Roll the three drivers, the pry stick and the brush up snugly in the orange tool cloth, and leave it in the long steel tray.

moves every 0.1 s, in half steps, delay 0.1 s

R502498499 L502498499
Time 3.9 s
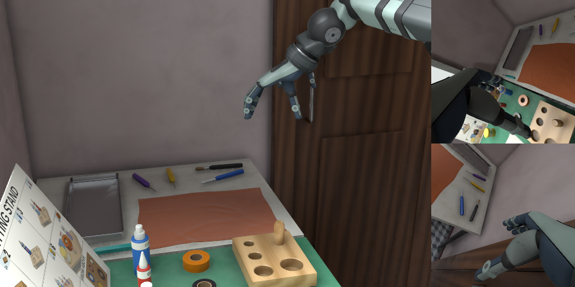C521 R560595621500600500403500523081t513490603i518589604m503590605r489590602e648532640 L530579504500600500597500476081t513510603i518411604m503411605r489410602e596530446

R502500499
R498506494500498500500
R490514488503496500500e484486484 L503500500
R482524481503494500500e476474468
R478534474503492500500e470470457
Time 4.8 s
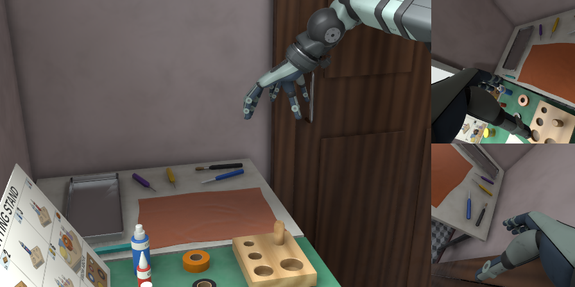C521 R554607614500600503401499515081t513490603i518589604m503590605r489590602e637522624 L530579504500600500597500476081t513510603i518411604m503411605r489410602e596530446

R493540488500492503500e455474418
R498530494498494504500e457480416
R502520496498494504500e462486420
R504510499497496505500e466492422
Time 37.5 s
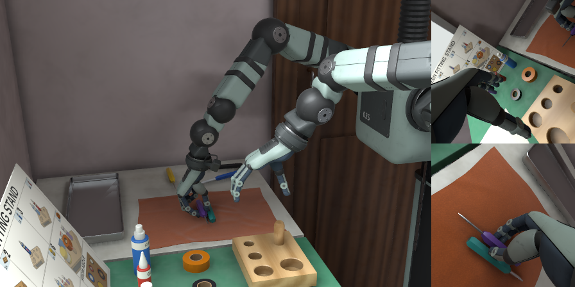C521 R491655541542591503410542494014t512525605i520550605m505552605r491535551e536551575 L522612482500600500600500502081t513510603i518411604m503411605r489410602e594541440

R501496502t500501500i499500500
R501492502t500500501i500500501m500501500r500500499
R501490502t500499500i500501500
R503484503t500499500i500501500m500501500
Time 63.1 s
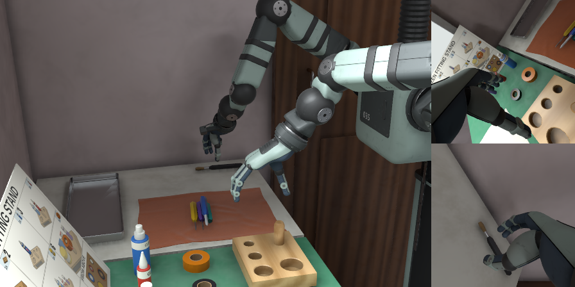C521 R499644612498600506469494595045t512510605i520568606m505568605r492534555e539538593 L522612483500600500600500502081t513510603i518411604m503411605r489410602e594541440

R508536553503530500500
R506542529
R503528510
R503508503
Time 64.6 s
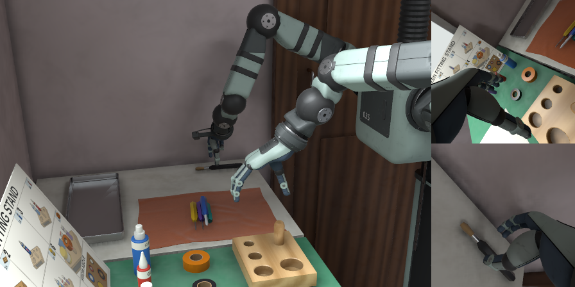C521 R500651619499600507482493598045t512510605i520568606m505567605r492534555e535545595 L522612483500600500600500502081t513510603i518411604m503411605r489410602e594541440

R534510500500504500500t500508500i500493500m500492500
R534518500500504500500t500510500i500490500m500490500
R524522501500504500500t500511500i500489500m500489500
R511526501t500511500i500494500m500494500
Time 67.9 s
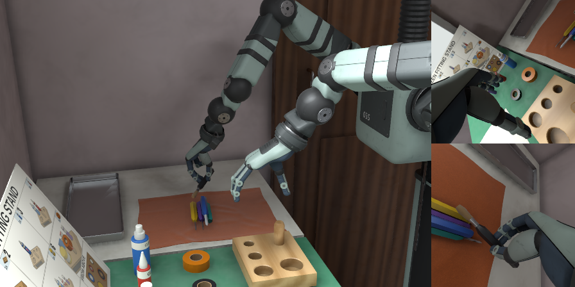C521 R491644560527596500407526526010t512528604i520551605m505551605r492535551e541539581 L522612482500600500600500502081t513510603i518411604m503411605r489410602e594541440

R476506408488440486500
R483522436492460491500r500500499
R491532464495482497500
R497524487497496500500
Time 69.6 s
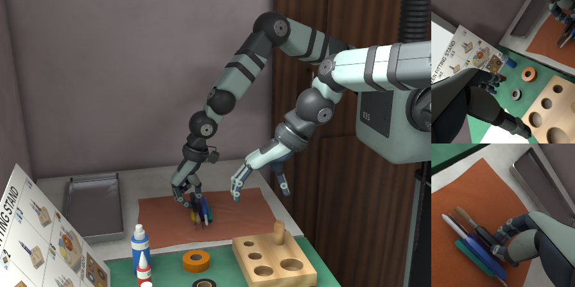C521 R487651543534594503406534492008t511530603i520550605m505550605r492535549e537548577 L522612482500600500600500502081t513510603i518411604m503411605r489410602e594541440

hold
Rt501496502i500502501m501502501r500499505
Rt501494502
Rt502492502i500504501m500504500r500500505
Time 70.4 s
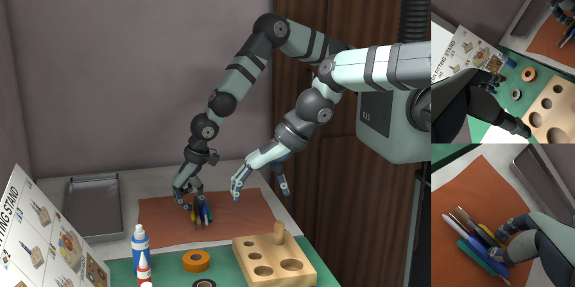C521 R487651543534594502406534494022t513522605i520557605m506557605r492534556e537548577 L522612482500600500600500502081t513510603i518411604m503411605r489410602e594541440

R503472503
R501456507
R496450524498496507500
R493456548496490514500
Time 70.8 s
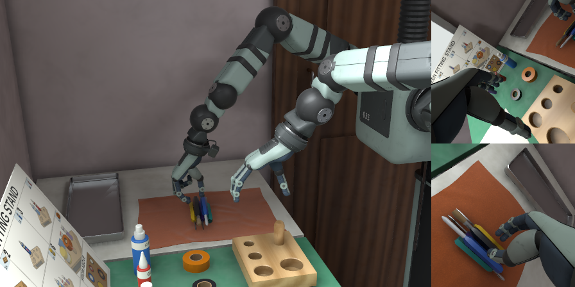C521 R487643544532595502406533493024t513521605i520558605m506558605r492534556e539543579 L522612482500600500600500502081t513510603i518411604m503411605r489410602e594541440

R487466578495484522500
R482474601495480528500
R482480609494478531500
R482484606496480529500e504482593
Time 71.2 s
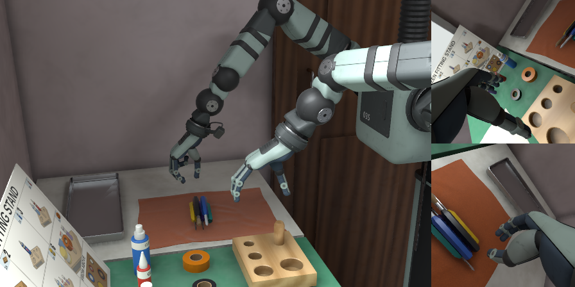C521 R482638563514599502403514479024t513521605i520558605m506558605r492534556e542534594 L522612483500600500600500502081t513510603i518411604m503411605r489410602e594541440

R486486587496484524500e504492580
R490490563497488518500
R495494535498492510500
hold
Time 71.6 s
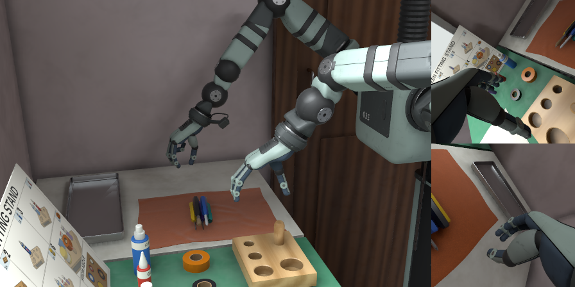C521 R479635576500600500405500470024t513521605i520558605m506558605r492534556e543533607 L522612483500600500600500502081t513510603i518411604m503411605r489410602e594541440

hold
hold
hold
hold
hold
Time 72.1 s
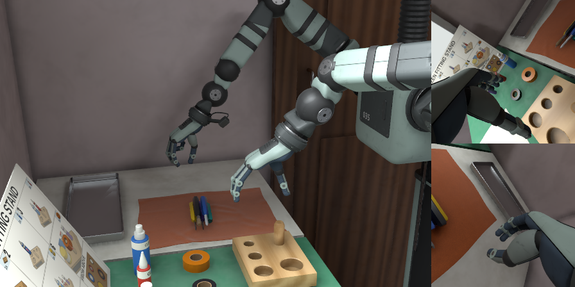C521 R479635576500600500405500470024t513521605i520558605m506558605r492534556e543533607 L522612483500600500600500502081t513510603i518411604m503411605r489410602e594541440

Lr500506501
Li501500500m501500500r500528499
Li502500500r501552479
Lm502500500r502547457
Lr500525460
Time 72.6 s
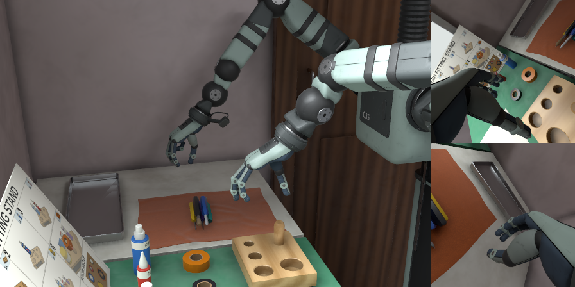C521 R479635576500600500405500470024t513521605i520558605m506558605r492534556e543533607 L522612483500600500600500502081t513510603i519411604m504411605r491454591e594541440

hold
Lr501501493
Lr501500496
R497500500t500497500i500503500m500502500 L494504508t500497501i500506501m500503500r500499496
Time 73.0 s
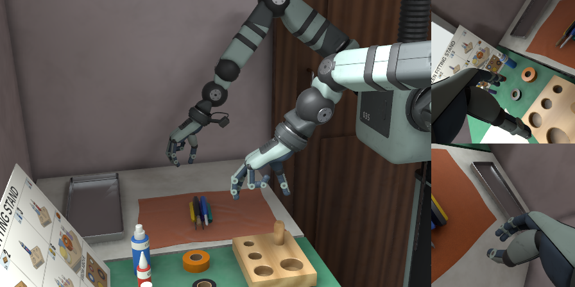C521 R479635576500600500405500470024t513521605i520558605m506558605r492534556e543533607 L522612483500600500600500502081t513511603i520411604m505411605r491467559e594541440

R489504493t500494500i500506500m500506500 L474512522t500494501i500509501m500507500
R478508487 L447524539t500491501i500511501m500509500
R469510482 L421536555t500490500i500510500m500510500
R462514479 L409544566t500489500i500510500m500511500
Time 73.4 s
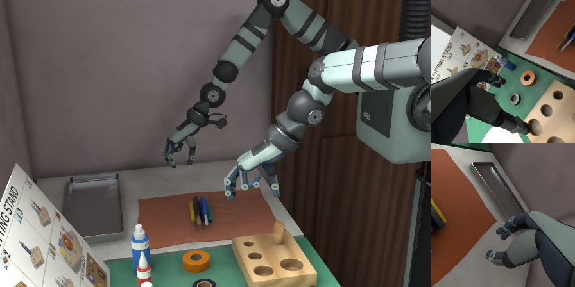C521 R476637574500600500405500470034t513516605i520563605m506563606r492534556e540536605 L514616488500600500600500502070t513503605i520422606m505419605r491466555e582540447

R458516475 L405546571t500489500i500511500m500511500
R454516470 L404546572t500489500i500509500m500511500
R453516469 L403546571t500495500i500504500m500505500
R454516470501500502500 L406548565t500496500i500503500m500505500
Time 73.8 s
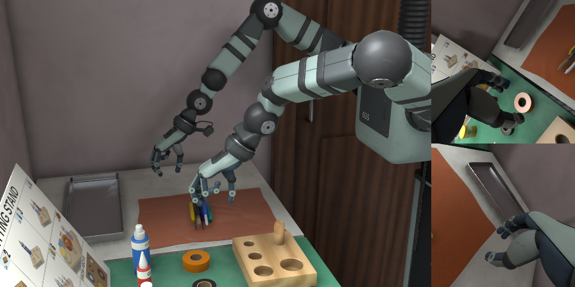C521 R466640568501600500405501470035t513516605i520563605m506564606r492534556e535543599 L494626502501600500600499502044t513490605i520434606m505432605r491466555e563546465

R461518475 L412552557t500496500m500504500
R469520479 L423554546m500503500
R479522484 L440552531t500494499i500504499m500503499
R487522487 L453552518t499500500i501500500m500501500
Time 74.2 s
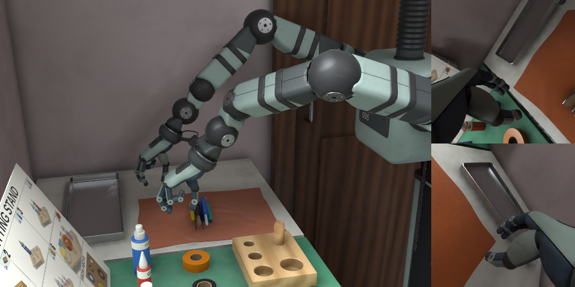C521 R458645564501600500405501470035t513516605i520563605m506564606r492534556e532551594 L476637514501600500600499502037t513486604i520436606m505436605r491466555e552558481

R494524492 L459552510t499500500i500499500
R497524497 L464552507t500501500m500499500
R499524498 L467550504
R500518500 L476540502
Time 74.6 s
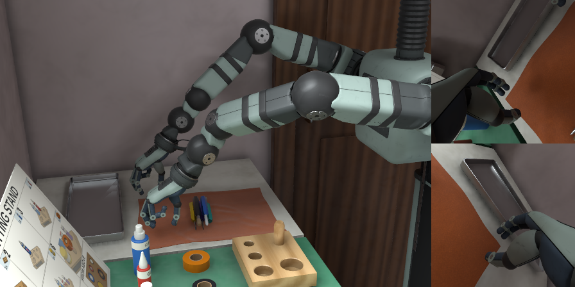C521 R456650562500600500405500470035t513516605i520563605m506564606r492534556e530556593 L467648516500600500600500502036t512485604i520436605m505437605r491466555e548569489

L490520501
hold
hold
hold
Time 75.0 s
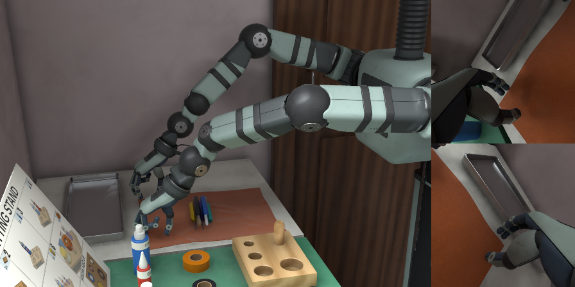C521 R456652562500600500405500470035t513516605i520563605m506564606r492534556e530557593 L464652517500600500600500502036t512485604i520436605m505436605r491466555e547572491

hold
hold
R503500497
hold
R503498497
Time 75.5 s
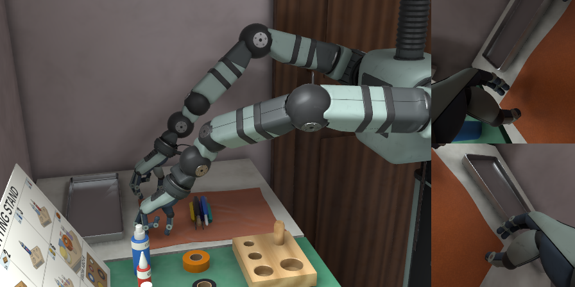C521 R456652562500600500405500470035t513516605i520563605m506564606r492534556e530557593 L464652517500600500600500502036t512485604i520436605m505436605r491466555e547573491

hold
hold
R503508500 L499510498
R503520500 L496520498
R503524500 L496526498
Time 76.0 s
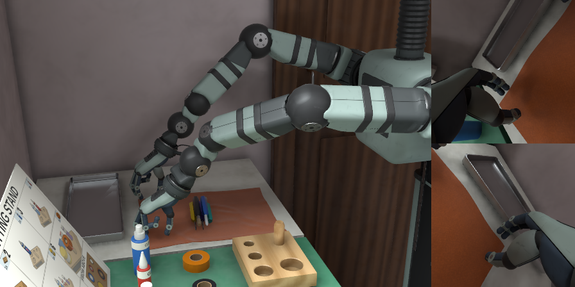C521 R456654562500600500405500470035t513516605i520563605m506564606r492534556e529559592 L464654516500600500600500502036t512485604i520436605m505436605r491466555e547575492

R502520499 L499520498
R504512499 L503512500
L507512499499500498500
Lm500500501
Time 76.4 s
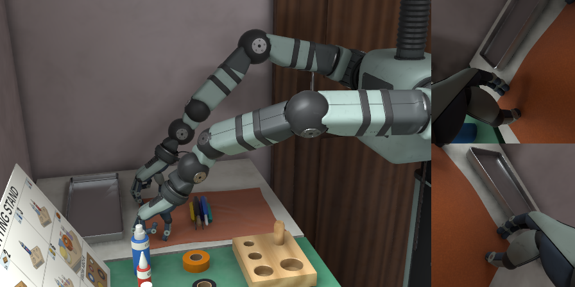C521 R457657562500600500405500470035t513516605i520564605m506564605r492534556e529561592 L463656516499600500600501502035t512485604i519438605m505437605r491466555e547577493

Li501498501
Rt500503500i500499500m500498500 Lt500499501i501500501m500501501
Rt500506500i500495500m500495500 L506508498t500495500i501504500m500504500
L507504499t500495500i500505500m500505500
Rt500505500i500495500m500495500 L506504501t500495500i500505500m500505500
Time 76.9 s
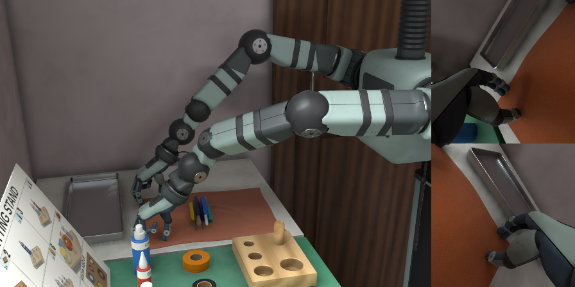C521 R457657562500600500405500470030t513519605i520561605m506561605r492534556e529561592 L463656516499600500600501502032t513483604i520439605m505439605r491466555e547576493

Rt500505500i500495500m500495500 Lt500496500i500505500m500505500
Rt500505500i500495500m500495500 Lt500496500i500505500m500505500
Rt500505500i500495500m500495500 Lt500496500i500505500m500505500
Rt500505500i500495500m500495500 Lt500495500i500505500m500505500
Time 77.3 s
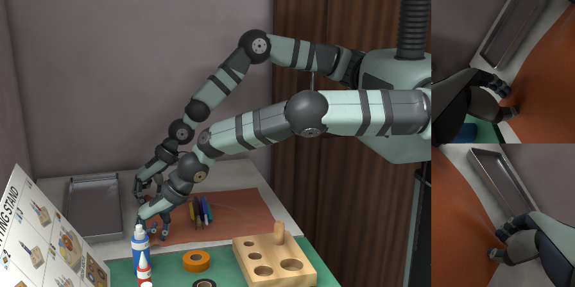C521 R457657562500600500405500470019t513523605i520555605m506555605r492534556e529561592 L463656516500600500600500502021t513479605i520445605m506445605r491466555e547576493

Rt500506500i500495500m500495500 Lt500495500i500505500m500505500
Rt500506500i500495500m500495500 Lt500495500i500505500m500505500
Rt500507500i500495500m500495500 Lt500495500i500505500m500505500
R501500502t500507499i500494500m500495500 L506500498t500495500i500505500m500505500
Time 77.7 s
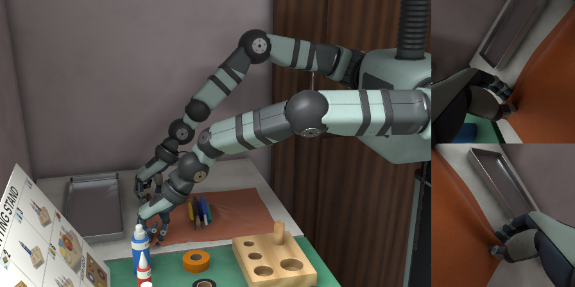C521 R457657562500600500405500470009t513528605i520550606m506549605r492534556e529561592 L463655517500600500600500502010t513474605i520451605m506451605r491466555e547576493

R503496500t500508499i500494500m500494500 L506496498t500494500i500506500m500505500
R506488501t500507500i500494500m500494500 L507488499t500494500i500506500m500506500
R510478502t500506500i500493499m500494500 L510480499t500494500i500507499m500506500
R514468501t500509499i500493498m499493499 L515470503t500493499i499506498m500506499e501488486
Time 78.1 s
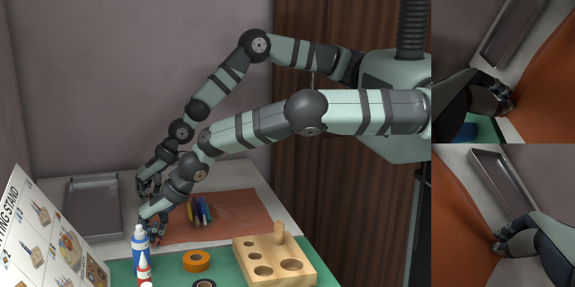C521 R457656562501600500405501470000t513532606i521544606m506544607r492534556e529558593 L464654517500600500600500502000t513469605i521456606m506456606r491466555e547574492

R518464500t501515496i498492497m499491496r500500499 L519468505t500492499m499504499e504482483
R526464499t501524492i496490496m498488493r500500497 L526468507t500486496i498506498m499507497
R533466499t502530488i495488494m497485491 L533470509t502478492i497508497m498511495r500500497
R543470501m497486492r500500498 L542474509t503473488i496511495m498513492
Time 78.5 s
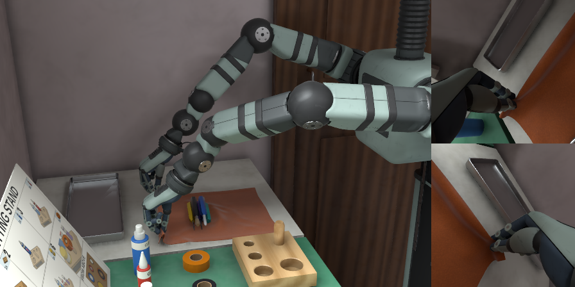C521 R461649562500600500405500470000t513533606i521542606m507543607r492534554e532550594 L468648518500600500600500502000t512469606i520460605m506458607r491466555e548568487

R549478506i496487494r500500498 L549480509
R550484507r500500498 L548484507t503473489r500500498
R545488507r500500498 L542488507r500500498
R528492503i494489495r500500498 L527494504r500500498
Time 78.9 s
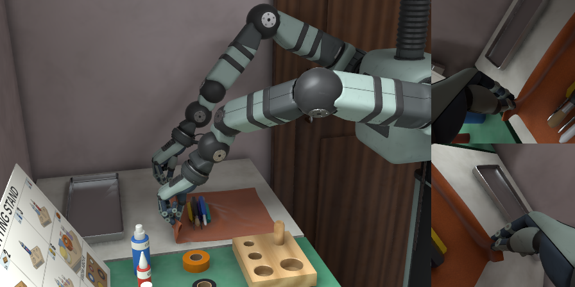C521 R470645563500600500405500470000t513534606i523540605m506542607r492534551e536543596 L477645520500600500600500502000t511469606i517459605m505459606r491466552e550562483

Rr500500498 L511498501r500499498
Rr500500498 Lr500499498
Rr500501498 Lr500499498
L503498500r500499498
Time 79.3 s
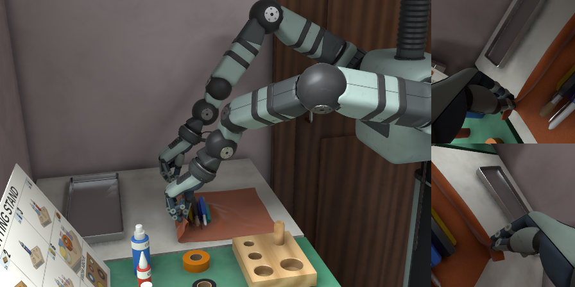C521 R472644563500600500405500470000t512534606i521541605m506542607r492534549e536542596 L479644520500600500600500503000t511469606i517459605m505459606r491465549e550561482

Rr500501499
Rr500501499 Lr500499499
R503498500
hold
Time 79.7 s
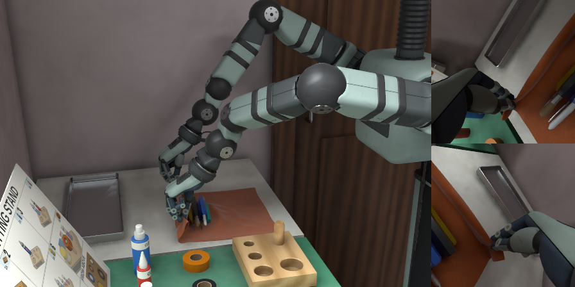C521 R472644563500600500405500470000t512534606i521541605m506542607r492536547e536542596 L479644520500600500600500502000t511469606i517459605m505459606r491464547e550561482

hold
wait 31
R527502504496500508500 L529502504501500510500
R553506508494500518500 L556504508500500518500
R571506511494500524500 L571506511499500524500
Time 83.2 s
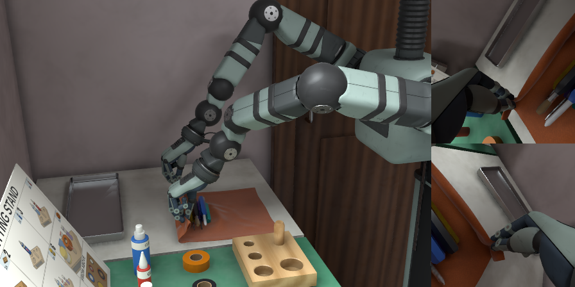C521 R477645564495600498405494470000t512534606i521541605m506542607r492536547e537540597 L484645521494600500600506502000t511469606i517459605m505459606r491464547e551559479

R573506510494500524500 L574504511499500524500
R563510510494500521500 L566510510499500521500
R550514507496500517500 L553512508498500517500e497512497
R542514507495500512500 L543514508500500513500
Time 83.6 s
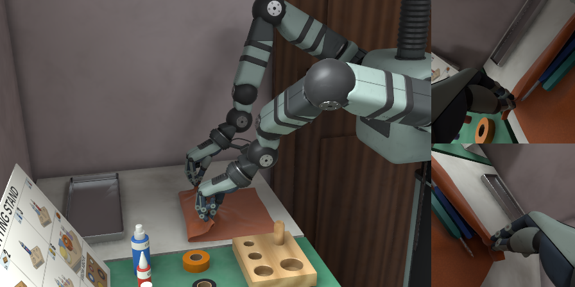C521 R489647566480598494407479471000t512534606i521541605m506542607r492536547e538539599 L497647523479598499598521502000t511469606i517459605m505459606r491464547e552559478

R535512505498500510500 L538512508501500510500
R524506504499500506500 L524506504
R511502501 L511502501500500503500
hold
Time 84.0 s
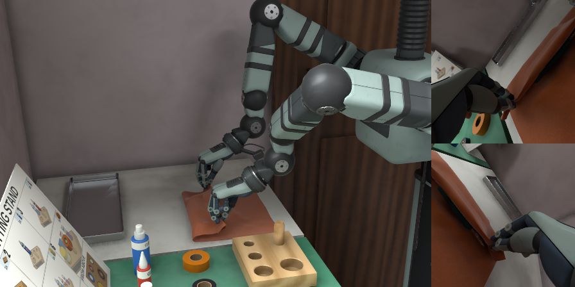C521 R494648567475597493408474471000t512534606i521541605m506542607r492536547e537541599 L501648524474597500597526503000t511469606i517459605m505459606r491464547e551561478

hold
hold
hold
hold
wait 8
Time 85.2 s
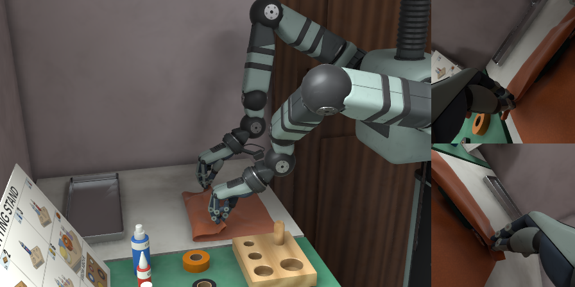C521 R494649567476597493408474471000t512534606i521541605m506542607r492536547e537541599 L501649524474597500597526503000t511469606i517459605m505459606r491464547e551561478

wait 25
Rt503525490i496490496m498488493 Lt504475490i499511495m499511494
R504500499t501511496i499500500m500499497r500499503 L506498501t502488495i502502499m500500497r500501503
R506500501t500491499i499515501m500514498r500499504 Lt501507498i503486501m501485499r501502506
R508498501t500481499i499523501m499518499r500497506 L508498501t501516499i502479500m500480499r500500506
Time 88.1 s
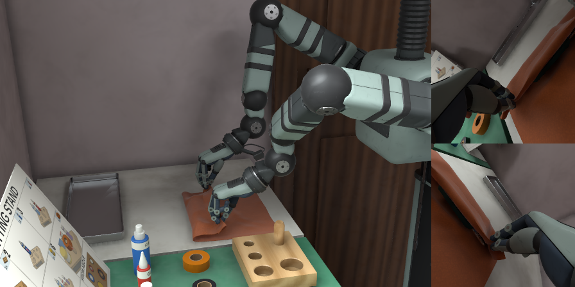C521 R494649567475597493408474471000t513534605i522544606m506546606r492535550e537541599 L502649524474597500597526503000t512468605i519456606m505455605r491465550e551561478

R515498503500500497500t500478498i499522499m499520499r500499506 L516498500500500497500t501520499i500479499m500480500r500501505
R524498504501500494500t500486499i498512499m499511500 L523498502499500493500t500512500i500488499m500489500r500501503
R528498505501500492500t500495499i499503499 L528498503499500490500m500496500
R528498505502500490500e505492506 L528498503499500490500
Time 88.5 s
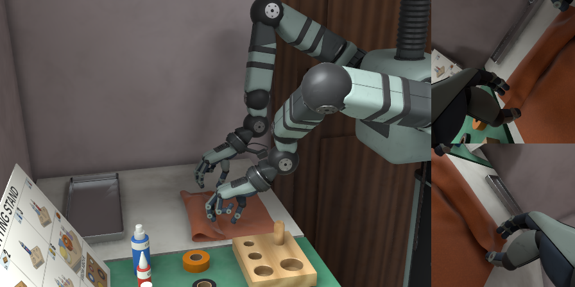C521 R498649568479598493407478471037t513515604i520564605m505564605r492534555e538539599 L506649524478598499598522503037t513485604i520436605m505436605r492466555e552560479

R528500505505500491500m500499500e505492503 L528500503501500492500
R529502504504500489500e504492499 L528502503501500489500
R532504504504500486500e506490498 L534504503500500484500
R536504506505500481500 L538504502501500479500
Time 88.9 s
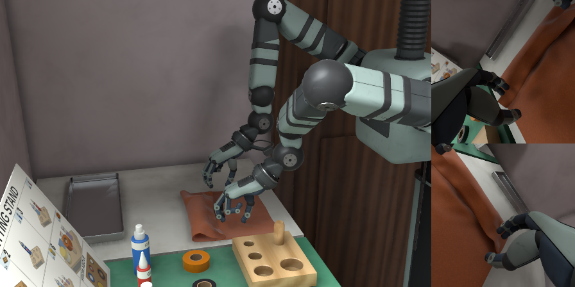C521 R504649569487599496405486470036t513514604i520563605m505563605r492534555e539537600 L512649524487599499599513502037t512485604i520436605m505436605r492466555e552558479

R538506505506500479500 L538506505501500479500
R535506505507500481500 L534506503500500482500
R521504503504500489500 L523504502500500487500
R508500501
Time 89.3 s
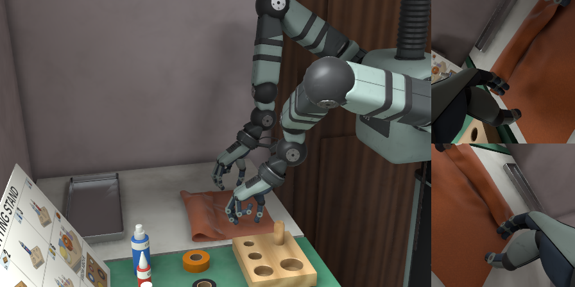C521 R511651570499600500405499470036t513514604i520563605m505563605r492534555e541535599 L518651525500600500600500502037t512485604i520436605m505436605r492466555e552557478

hold
hold
B499500500
B491500500
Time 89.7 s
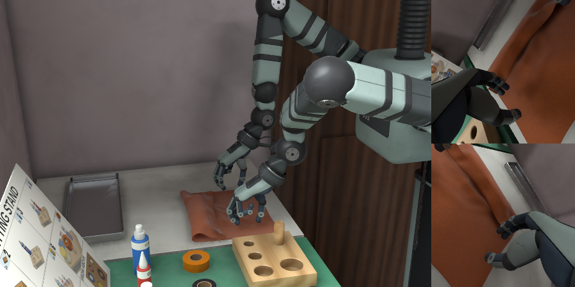C521 R511651570500600500405500470036t513514604i520563605m505563605r492534555e541535599 L518651525500600500600500502037t512485604i520436605m505436605r492466555e553557478

B478500500
R507496502500500500500 B469500500
B472500500
hold
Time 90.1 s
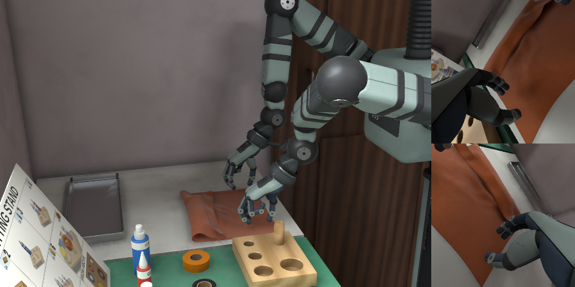C521 R522650573500600500405499470036t513514604i520563605m505563605r492534555e551535601 L529650527500600500600500502037t512485604i520436605m505436605r492466555e562557480

hold
hold
L492506496
hold
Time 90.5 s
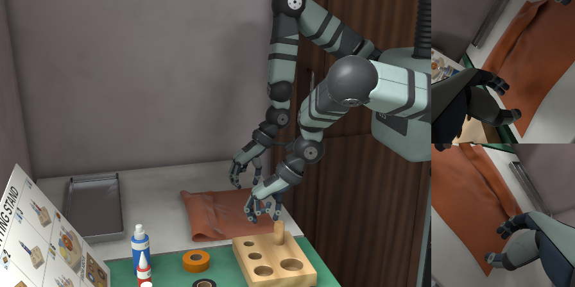C521 R520652572501600500405501470036t513514604i520563605m505563605r492534555e551535601 L528651527501600500600499503037t512485604i520436605m505436605r492466555e563557480

hold
hold
hold
hold
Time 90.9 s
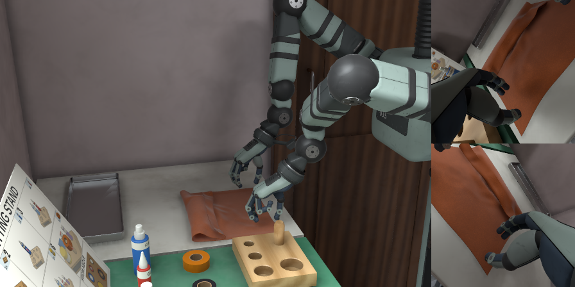C521 R522650573500600500405500470036t513514604i520563605m505563605r492534555e552535601 L529650527500600500600500502037t512485604i520436605m505436605r492466555e563557480

hold
hold
R502512499 L507512499
R499528496 L506528498
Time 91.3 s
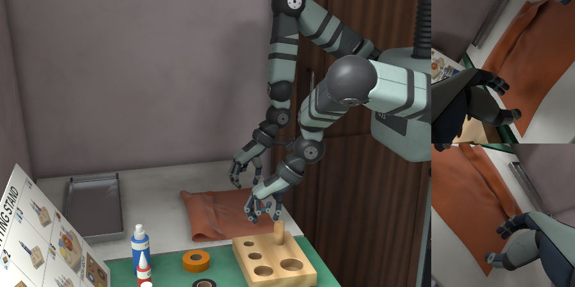C521 R522651573500600500405500470036t513514604i520563605m505563605r492534555e551536601 L529651527500600500600500503037t512485604i520436605m505436605r492466555e563558480

R497534497 L505534496
R497526497 L503528497
R502514499 L503514500
hold
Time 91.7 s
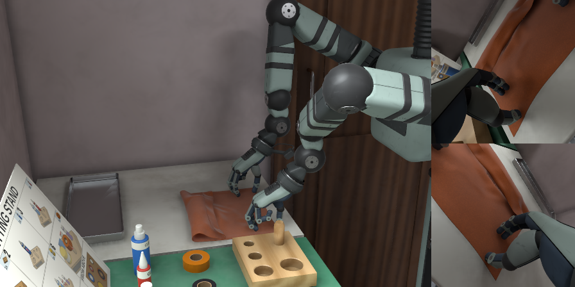C521 R521657572500600499405500470036t513514604i520563605m505563605r492534555e548541600 L529656527500600500600500503037t512486604i520436605m505436605r492466555e562561481

Rm500501500 Lt501499500
Rt500500501 Li500501501
Ri500499500m500499500 Lt501498500m500501500
Rt500504500i500496500m500496500 L504506499t501495500i500504500m500505500
Rt500505500 L504502499i500505500
Ri500496500m500495500 Li500506500m500505500
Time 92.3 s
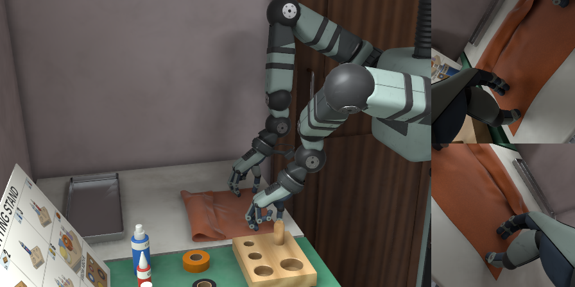C521 R521657572500600500405500470033t512516604i520561605m505561605r492534555e548541600 L530656527500600500600500503033t512484604i520437605m505439605r492466555e562561481

Rt501505500i500496500m500496500 L502502499500500500500t500496500i500505500m500505500
Rt501505500i500496500m500495500 Li500506500m500504500
Ri500496500m500495500 Lt500497500i500506500m500505500
Rt500505500i500496500m500495500 Lt500496500i500506500m500505500
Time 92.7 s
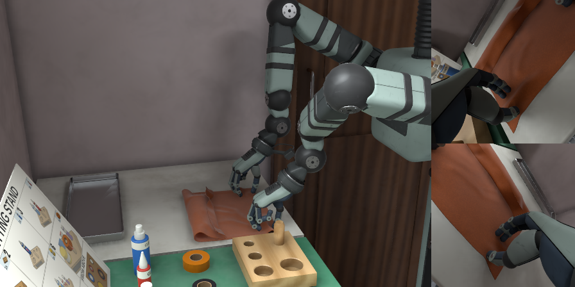C521 R521657572500600500405500470024t512519605i520556605m505556605r492534555e548541600 L529656527499600500600501502024t512480604i520444606m505444605r492466555e562561481

Rt500505500i500496500m500495500 Li500506499m500505500
Rt500506500i500496500m500495500 Lt500496500i500507499m500505500
R501502502t501506500i500495500m500495500 Lt500496500i500506500m500505500
R501500502t501506500i500495500m500495500 L502500499t500496500i500505500m500505500
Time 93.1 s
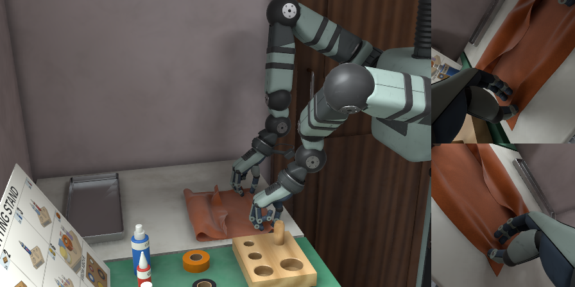C521 R521657572500600500405500470015t512523605i520552605m505550605r492534555e548541600 L530656527500600500600500502013t512477604i520451605m505451605r492466555e562561481

R500496500t501506500i500495500m500495500 L500496500t500496500i500505500m500505500
R499488498t500506500i500495500m500494500 L497488500t500495500i499506500m500505500
R496478498t500506500i500495500m500494500 L497478500t500495500i499506499m500505500
R493470498t500506500i500495500m500494500 L492470499t500495500i500506498m500505500
